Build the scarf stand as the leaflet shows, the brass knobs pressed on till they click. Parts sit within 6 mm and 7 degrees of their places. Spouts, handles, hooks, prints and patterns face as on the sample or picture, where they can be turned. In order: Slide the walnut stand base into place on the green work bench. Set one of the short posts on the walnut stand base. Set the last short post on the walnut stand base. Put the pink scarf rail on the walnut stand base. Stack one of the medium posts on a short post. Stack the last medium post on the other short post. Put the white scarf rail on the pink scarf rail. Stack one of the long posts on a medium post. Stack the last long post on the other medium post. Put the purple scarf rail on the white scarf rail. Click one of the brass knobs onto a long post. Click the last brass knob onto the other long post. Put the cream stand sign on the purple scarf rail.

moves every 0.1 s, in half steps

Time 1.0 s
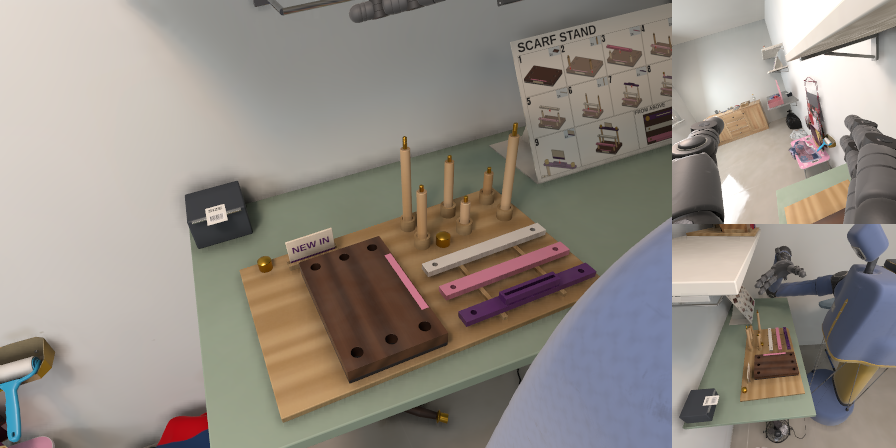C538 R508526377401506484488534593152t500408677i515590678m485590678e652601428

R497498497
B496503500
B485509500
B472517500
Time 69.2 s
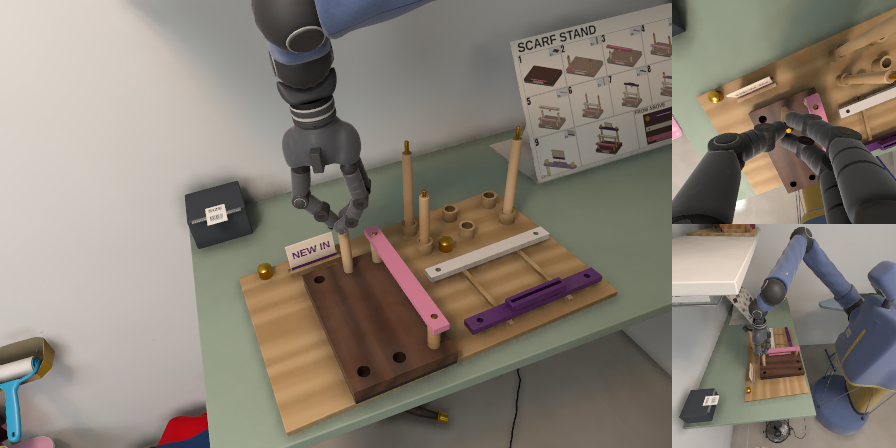C538 R486613396504600506600496491000t500492676i515510677m485506676e588502367

R499502498
R499496498
R501494498
hold
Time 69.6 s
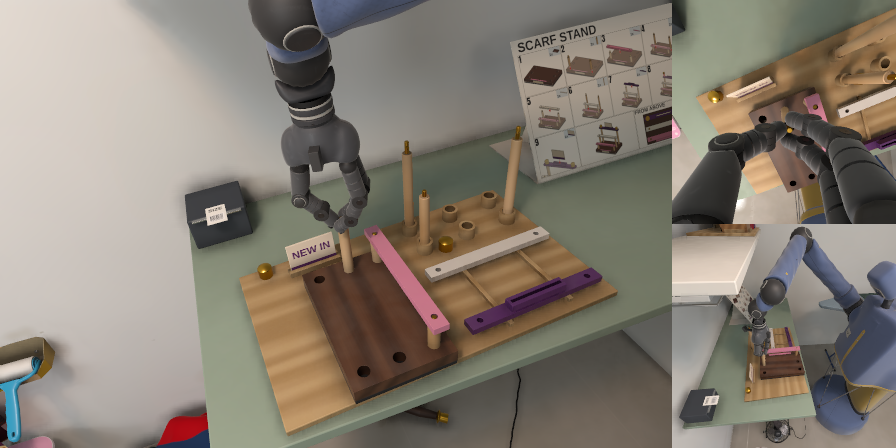C538 R486612396504600505600496492000t500492676i515510677m485506677e588502367

hold
Rm500498499
hold
R498490499t500498500i500503500m500503500
R498480499t500489501i500510501m500511501
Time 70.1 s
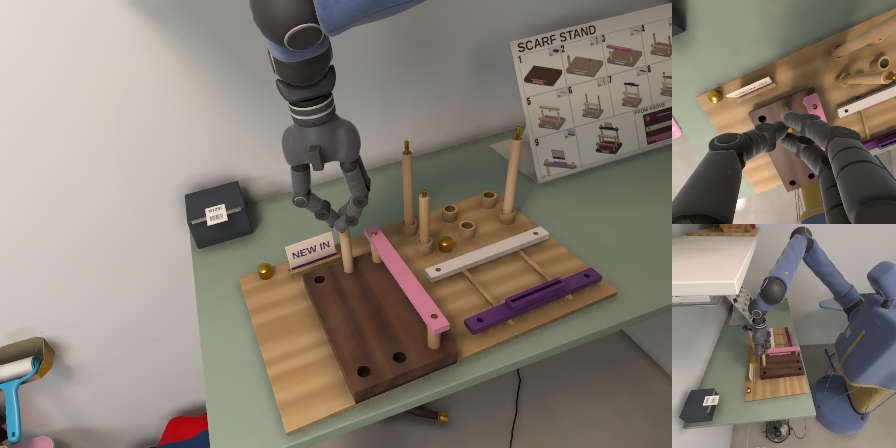C538 R486612396504600505600496491000t500492676i515509677m485507677e589502367

R499470498t500483501i500515501m500517501e497484484
R499466498t500485501e499482484
R504472501m500509500
R516482506
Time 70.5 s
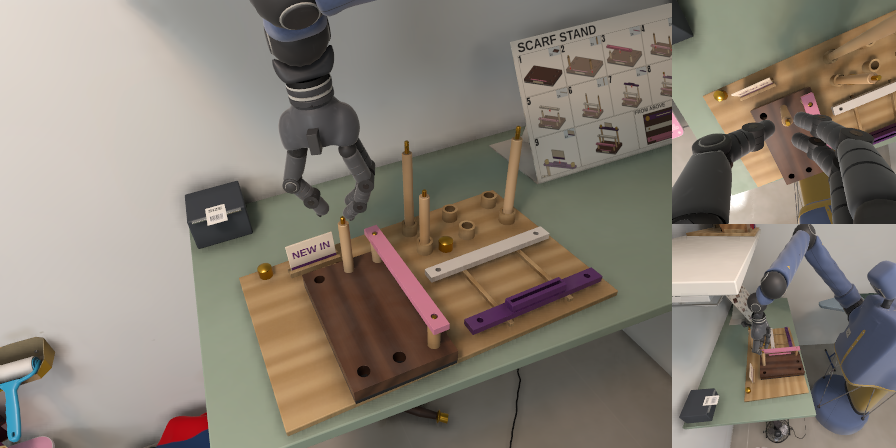C538 R487606396504600505600496491024t500476677i515523678m485523678e589498363

R533490513
R548492521501502502500
R565496528
R579498534501502502500
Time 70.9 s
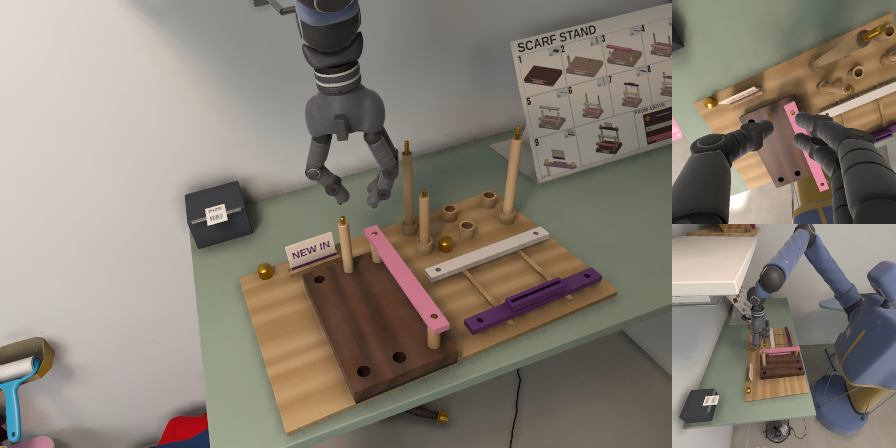C538 R498604401503600506600497490026t500475677i515524678m485524678e600497365

R586500537501502502500
R586502537501502502500e579506505
R572502530501502502500
R557504522
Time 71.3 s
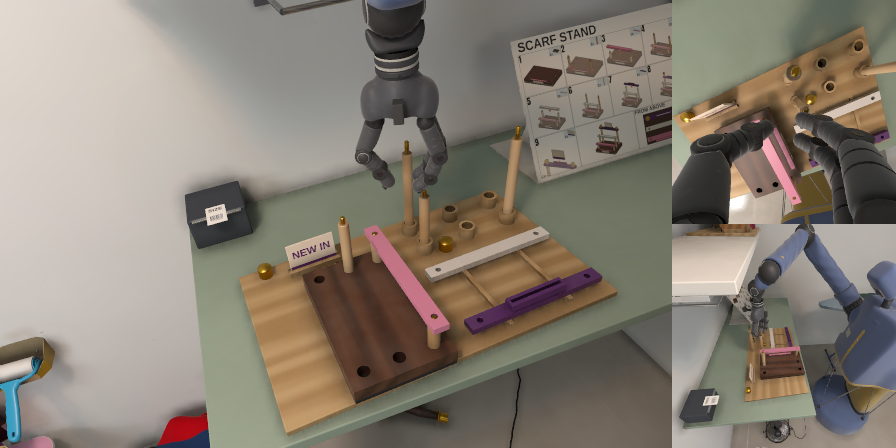C538 R516605409501600506599500489026t500475677i515524678m485524678e618499366

R538508516500502500500
R522510510
R509512503
R501512498
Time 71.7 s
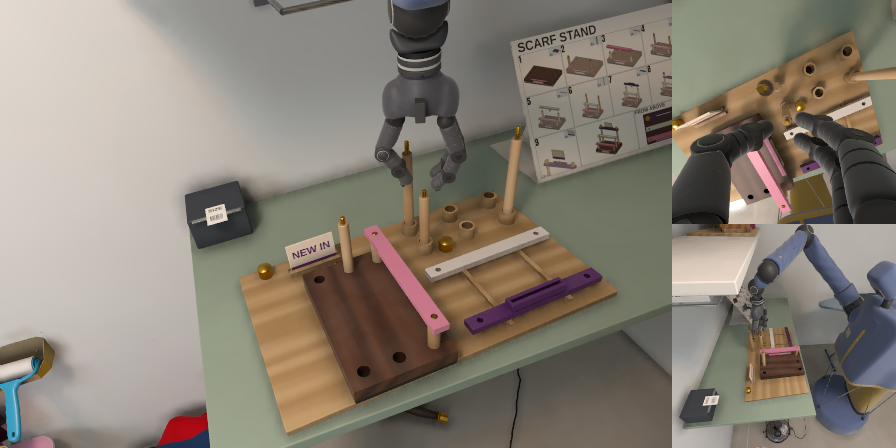C538 R522607412501600506599500488026t500475677i515524678m485524678e623500367

R499508496
hold
hold
hold
R499502498
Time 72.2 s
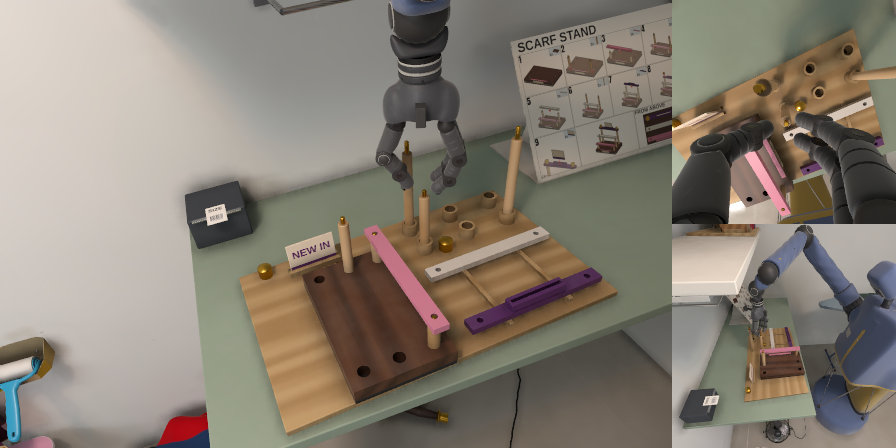C538 R522609412501600506599500488026t500475677i515524678m485524678e623501367

R499510498
R499520498
R499528498
R498532499
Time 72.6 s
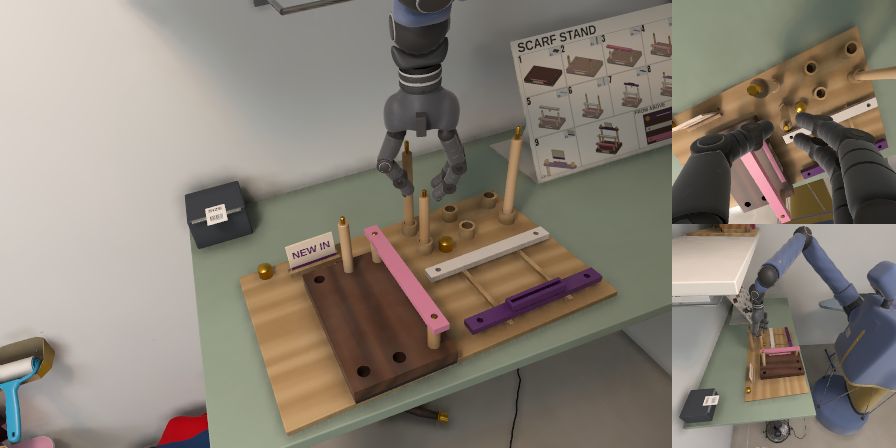C538 R522613412501600506599500488026t500475677i515524678m485524678e623503369

R498532499
R499524498e498510509
R499514498
R499504496
